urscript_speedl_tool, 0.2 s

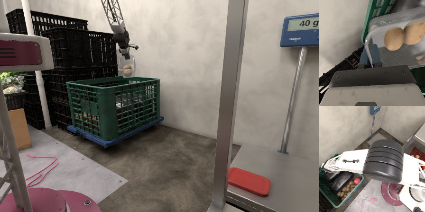R -265 -6 1519, 10 80 60, 0 60 -80, 7. Camera 643, 0 27 96, 100 1 0

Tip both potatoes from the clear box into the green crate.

speedl(in_tool([-0.043, -0.072, 0.071, 0.16, -0.02, 0.42]), a=5)
rq_move(255)
